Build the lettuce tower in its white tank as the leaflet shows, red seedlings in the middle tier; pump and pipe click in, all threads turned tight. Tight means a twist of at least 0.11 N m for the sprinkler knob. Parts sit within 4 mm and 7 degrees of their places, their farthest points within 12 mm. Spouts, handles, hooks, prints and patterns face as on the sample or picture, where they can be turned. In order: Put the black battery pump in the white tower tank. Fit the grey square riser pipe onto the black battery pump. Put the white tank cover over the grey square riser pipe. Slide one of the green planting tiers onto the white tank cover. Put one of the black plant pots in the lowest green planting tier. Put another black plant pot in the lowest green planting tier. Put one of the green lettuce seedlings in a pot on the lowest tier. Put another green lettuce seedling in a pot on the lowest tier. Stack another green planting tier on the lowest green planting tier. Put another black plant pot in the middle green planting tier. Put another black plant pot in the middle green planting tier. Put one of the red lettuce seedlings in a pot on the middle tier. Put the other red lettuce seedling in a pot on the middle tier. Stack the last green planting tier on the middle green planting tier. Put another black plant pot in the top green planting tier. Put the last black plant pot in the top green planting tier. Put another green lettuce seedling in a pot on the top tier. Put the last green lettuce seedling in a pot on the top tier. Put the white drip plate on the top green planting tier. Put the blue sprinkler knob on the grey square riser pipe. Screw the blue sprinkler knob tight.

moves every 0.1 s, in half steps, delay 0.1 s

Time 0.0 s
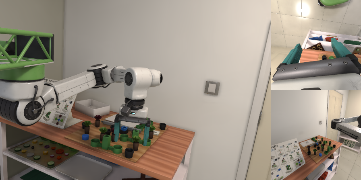C512 R503580425500600500401500512094e459533494

hold
R500496500
R500484500e500484500
R500468500e500468500
R500454500e500456500
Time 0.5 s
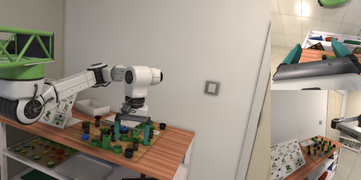C512 R503578425500600500401500512094e459532494

R500446500e500452500
R500444500e501450498
R498450499e500452500
R498454499e500454500
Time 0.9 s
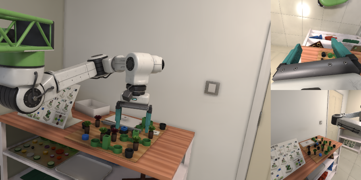C512 R503567425500600500401500512094e459522494

R500456500e500454500
R501454498e500454500
R500458500e500456500
R500462500e500460500
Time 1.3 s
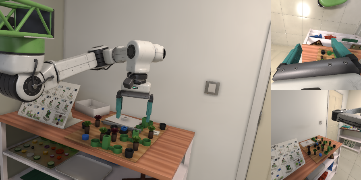C512 R503556425500600500401500512094e459509494

R500474500e502468501
R500488500
hold
hold
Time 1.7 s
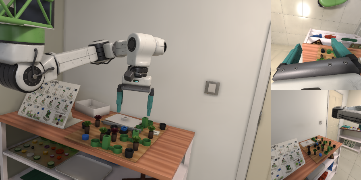C512 R503553425500600500401500512094e459506494

hold
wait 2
R499498497
R498496495499500502500
R499496490496502503500
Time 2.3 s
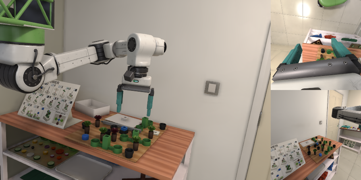C512 R503553425500600500401500512094e460505494

R498494487495502502500
R496492482494502503500
R493490476491504504500e512514495
R493488471487506507500e517526493
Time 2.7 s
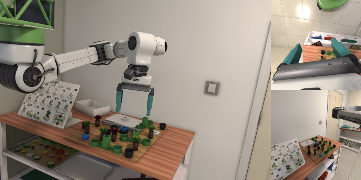C512 R503551422498600496401498513094e461507493

R490486467487506507500e517524493
R490484465486506508500e519520490
R487480461484506509500e519524490
R485476460480508512500e523532487
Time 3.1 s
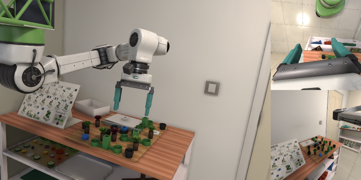C512 R501549416493599488402495517094e464511492

R482474458479510514500e524534486
R480470457479512514500e528538481
R478466456476512514500e529544480
R477462455474514518500e530544478
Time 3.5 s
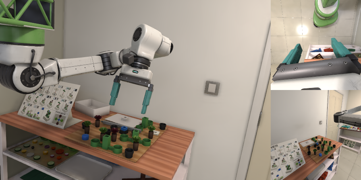C512 R497542406481594472404489527094e471520488

R475462459473516520500e530544475
R473458462473516520500e530548471
R471452466471518520500e529554468
R471448470467520523500e528552465
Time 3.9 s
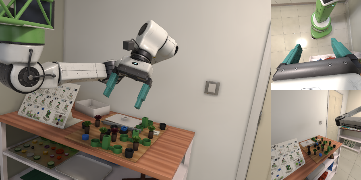C512 R491533398464583458410482541094e477530482

R471448477466522525500e529554459
R474446486466524525500e527562455
R476446494465526526500e528560449
R478446502464528528500e525562445
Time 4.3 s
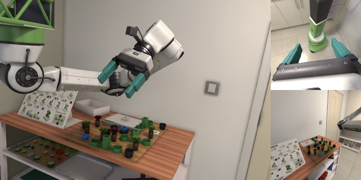C512 R485522393443563447422480560094e483543473

R483448511461530529500e520566443
R491450520457530529500e516570438
R498454529455530528500e513568434
R507460538452532526500e510568428
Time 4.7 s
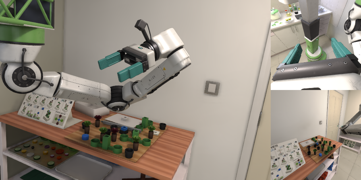C512 R483512396424537447439485578094e486553463

R514466544449528522500e506564426
R521472546449520518500e503554431
R524476540453512511500e502540437
R523478533456504506500e505526446
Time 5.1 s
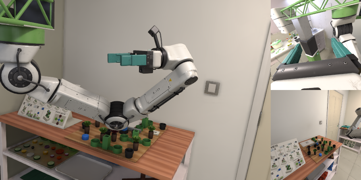C512 R486505405411505455456508589094e488566449

R521478528459494500500e505518453
R521474525462488499500e507510458
R520472522462486498500e508502461
R522474523462482498500e507500463
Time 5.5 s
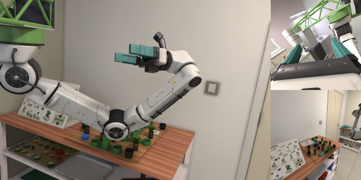C512 R491499412412488453453537580094e489570436

R522476526461480497500e507500463
R525480530462482499500e507500463
R527482531461482501500e505502462
R529486534460480503500e503502461
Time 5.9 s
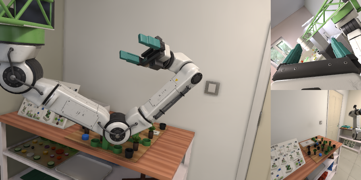C512 R496495418419475447444558559094e490571428

R531492535459480505500e501504460
R533498536459482507500e500504459
R534502537459482507500e498504458
R533504536457480508500e499502456
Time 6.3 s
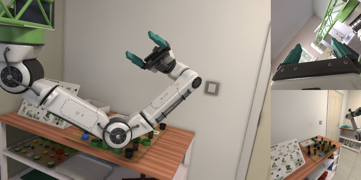C512 R503493426428455447434569530094e490571420

R531504535455478507500e499500452
R529502530454476505500e500496450
R527500526452474504500e500490445
R523498524450470504500e500486441
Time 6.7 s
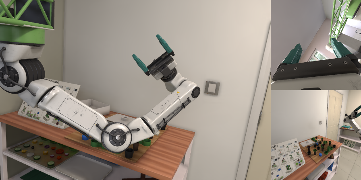C512 R509494432438437453429570499094e490571412

R524496522447468505500e499482436
R522496521447466505500e498478433
R519498519450466509500e494474431
R515502519452468513500e491472429
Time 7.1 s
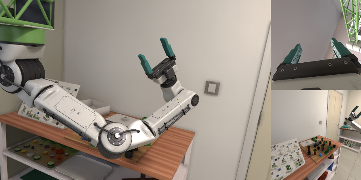C512 R514494437450420467432560457094e490567398

R510504519455472516500e488468425
R502506522457478520500e487464424
R493504526458482523500e482456420
R483500532453484527500e477442412
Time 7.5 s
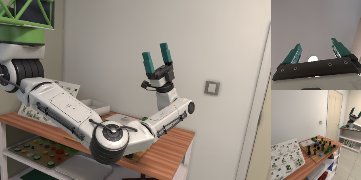C512 R516495442468406491439528425094e487558378

R472498539445484529500e468430405
R460500549440482531500e459424405
R451506553435478531500
R443518558432476533500
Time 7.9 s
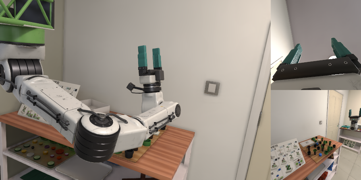C512 R510495451489405528449482416094e478543359

R441536559430476537500e441414424
R445556559430478544500e438426434
R462574557434482550500
R484586550438484555500e460440469
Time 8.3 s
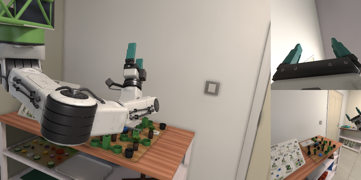C512 R499502462504425566472436428094e469530347

R509594546443488562500e472456480
R533598539451494569500e489468494
R552602533458498573500e506474506
R563602527464504574500e517484514
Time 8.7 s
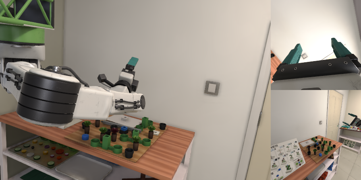C512 R500522472523464591515409461094e463520343

R571598520468508576500e523490517
R571596516471512578500e530496525
R569592511476518578500e530500523
R562588504477522576500e531504526
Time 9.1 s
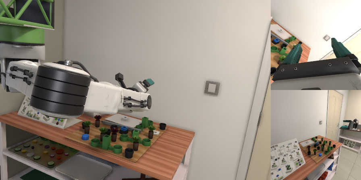C512 R516546477537509592567429480094e470518349

R555584500480524574500e532506529
R546578495481526572500e530508528
R537574491482528570500e529506530
R526568489483530568500e530500532
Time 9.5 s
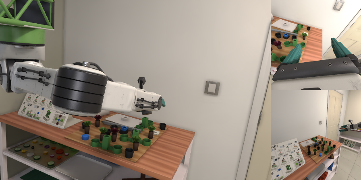C512 R526562477539539583590464474094e475519353

R517562489482532566500e531498535
R509556487482532563500e530498537
R501550485482532558500e526498532
R494542485481532556500e524498531
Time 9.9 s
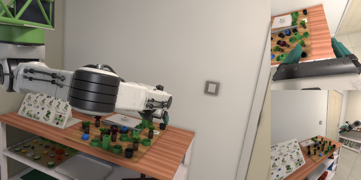C512 R530576475530566569589506455094e481520360

R488536484480532553500e522500530
R485528485479530550500e522504530
R483522486480530549500e520502529
R478518486480530546500e519500528
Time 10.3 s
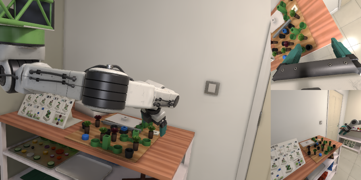C512 R528584471512585551565532431094e487521368

R475514487480528541500e517500527
R475506487479526539500e518502530
R475504487478526536500e515500527
R474500488479524534500e515500527
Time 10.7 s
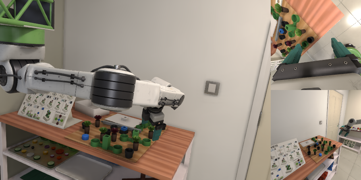C512 R523587468494593537538536415094e491521374

R476496489480522532500e513504526
R475492491479520530500e514504528
R475492491480518528500e512504525
R478488490482518524500e508500518
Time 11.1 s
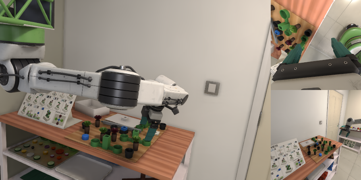C512 R517586466477594525516529406094e494521379

R481490489481516522500e508502518
R481486492482514520500e509502521
R482486495483512518500e508504518
R483488493484510516500e507500517
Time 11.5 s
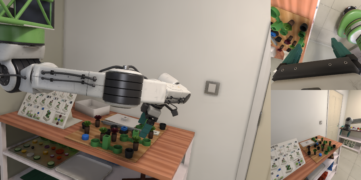C512 R513583464464592516501517401094e495522383

R485486494487510516500e506500515
R488488493488508514500e505504512
R490486497490506510500e505502512
R490492497491506509500
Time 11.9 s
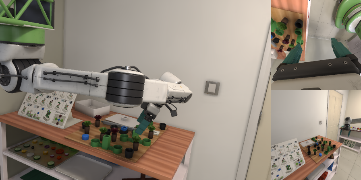C512 R510581463455589510493507401094e496522386

R493492496492506507500
R495494497492504507500
R496494498
R496496498498502504500
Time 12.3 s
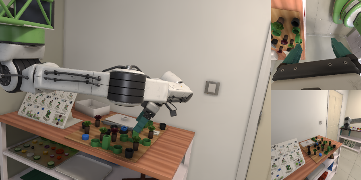C512 R509579463451587506489501401094e497522387

hold
hold
hold
hold
B503501499
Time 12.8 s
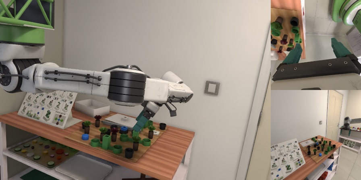C512 R509579462450586506488500401094e497522387

B507503496
B512505493
B517507491
B521509489
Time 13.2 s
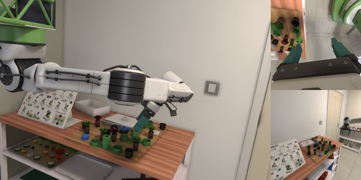C512 R509579465450586507487500401094e496522391

B525510486
B529511484
B533513482
B537515481
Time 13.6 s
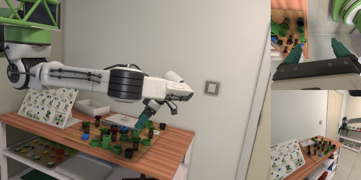C512 R512579472451586509482500402094e495522399

B539516479
B541516478
B543516477
B544517477
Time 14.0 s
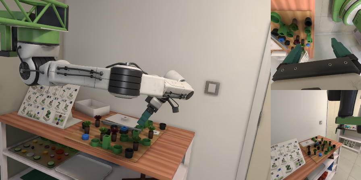C512 R515579481451586512477500403094e495522408

B544518476
B544517476
B543517477
B542516478
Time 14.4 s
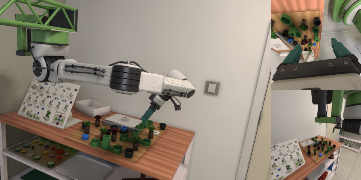C512 R521579494452587516469500405094e495522424

B540516478
B538515480
B535514482
B531513483
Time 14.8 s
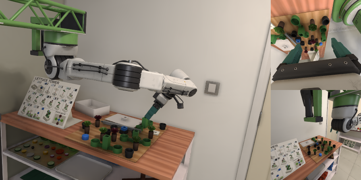C512 R526579504453587519463500407094e496522436

B527511485
B524509487
B520508490
B514506492
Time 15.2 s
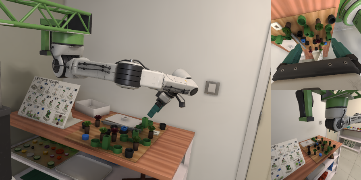C512 R531579511454586521459500409094e497522443

B509504495
hold
hold
hold
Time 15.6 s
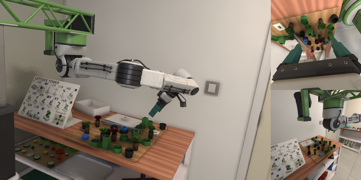C512 R532579513455587521458500409094e497522445

hold
hold
E512507
E538522
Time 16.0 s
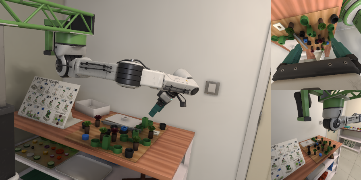C512 R532579512455587521458500409094e497522445

E572541
E601557
E617565
E613563
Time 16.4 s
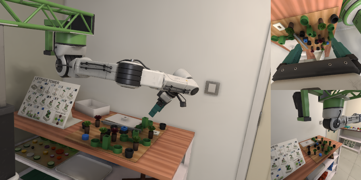C512 R532579512455587521458500409094e497522445

E592551
E557532
hold
hold
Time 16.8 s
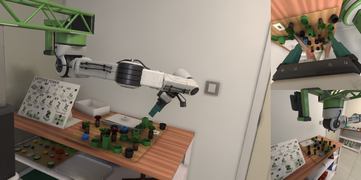C512 R532579512455587521458500409094e497522445

hold
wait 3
E498499
E483496
E459490
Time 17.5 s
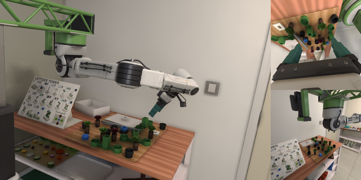C512 R532579512455587521458500409094e497522445

E440485
E440485
E459490
hold
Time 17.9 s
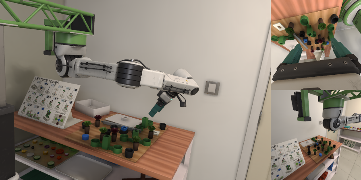C512 R532579512455587521458500409094e497522445

hold
hold
hold
hold
hold
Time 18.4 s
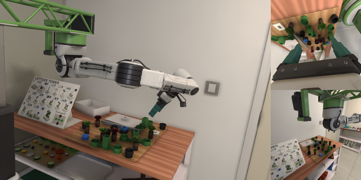C512 R532579512455587521458500409094e497522445

R500486500
R497474505500502497460
R483476520497502493460
R468492539494502491460
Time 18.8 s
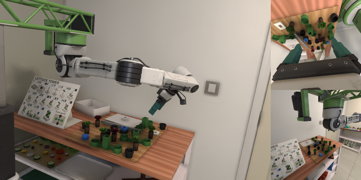C512 R531576513456587521457501410094e496520444

R453514560494504488500
R444534573492506484460
R440546578491508481500
R442552579491508481500
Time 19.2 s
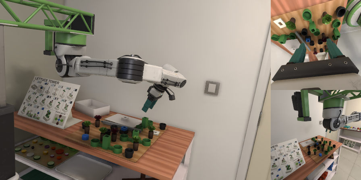C512 R519581528468593517453500411058e498517447

R443556575489508480500
R444560573489508480500
R445560571489508480500
R447562568489508480500e542504586
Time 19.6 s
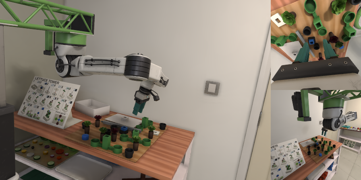C512 R507594544482598510448500414045e506516459

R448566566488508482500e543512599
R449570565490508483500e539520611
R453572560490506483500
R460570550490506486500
